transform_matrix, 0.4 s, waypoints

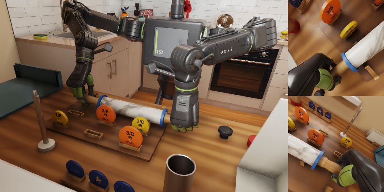R 524 -180 33, -8 19 -98, 100 2 -8, 3, tips 15 36 123, 16 63 124, 6 45 66, -10 40 60, -21 39 55. L 514 174 34, -65 12 -75, -75 -1 66, 0, tips 16 -37 123, 21 -60 124, 6 -44 70, -10 -40 64, -21 -39 57. Camera 1047 240 378, -84 -32 -44, -38 93 4
right matrix: -0.005 0.996 -0.085 0.524 0.982 0.020 0.188 -0.180 0.189 -0.082 -0.978 0.033; gripper: 0.003; thumb: 0.015 0.036 0.123; index: 0.016 0.063 0.124; middle: 0.006 0.045 0.066; ring: -0.010 0.040 0.060; little: -0.021 0.039 0.055
left matrix: -0.068 -0.754 -0.653 0.514 -0.993 -0.014 0.119 0.174 -0.098 0.656 -0.748 0.034; gripper: 0.000; thumb: 0.016 -0.037 0.123; index: 0.021 -0.060 0.124; middle: 0.006 -0.044 0.070; ring: -0.010 -0.040 0.064; little: -0.021 -0.039 0.057

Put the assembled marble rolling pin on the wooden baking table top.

right matrix: 0.005 0.990 -0.141 0.524 0.982 0.021 0.188 -0.180 0.189 -0.140 -0.972 0.036; gripper: 0.000; thumb: 0.019 0.058 0.114; index: 0.019 0.044 0.117; middle: 0.006 0.045 0.064; ring: -0.010 0.041 0.058; little: -0.021 0.041 0.052
left matrix: -0.063 -0.800 -0.597 0.515 -0.992 -0.013 0.123 0.174 -0.106 0.600 -0.793 0.036; thumb: 0.019 -0.066 0.109; index: 0.021 -0.033 0.111; middle: 0.006 -0.045 0.064; ring: -0.010 -0.040 0.060; little: -0.021 -0.039 0.054
